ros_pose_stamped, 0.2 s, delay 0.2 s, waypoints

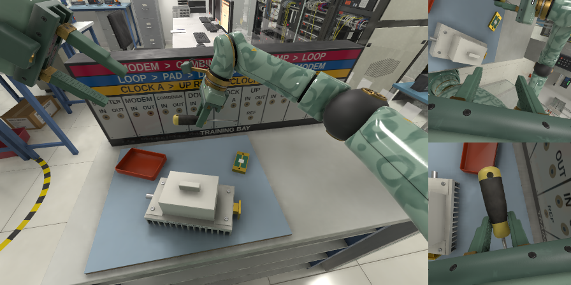R 600 -18 167, -1 40 -91, 100 3 0, 28. L 444 126 364, 1 -71 -71, 2 -71 71, 56. Base. Head -7 44. Camera 162 -10 491, 71 -9 -70, -12 -99 0
right_pose: {position: {x: 0.5995, y: -0.0182, z: 0.1671}, orientation: {x: -0.681, y: -0.702, z: -0.145, w: 0.148}}
right_gripper: {position: 0.0277}
left_pose: {position: {x: 0.4443, y: 0.1258, z: 0.3644}, orientation: {x: 0.924, y: 0.013, z: 0.002, w: 0.383}}
left_gripper: {position: 0.0561}
base: {forward: 0.0000, left: 0.0000, turn_left: 0.000}
head: {pan: -0.124, tilt: 0.770}

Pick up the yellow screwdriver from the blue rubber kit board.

right_pose: {position: {x: 0.5327, y: -0.0030, z: 0.2157}, orientation: {x: -0.647, y: -0.676, z: -0.241, w: 0.256}}
right_gripper: {position: 0.0003}
left_pose: {position: {x: 0.4439, y: 0.1226, z: 0.3611}, orientation: {x: 0.924, y: 0.013, z: 0.003, w: 0.382}}
base: {forward: -0.0004, left: 0.0002, turn_left: 0.001}
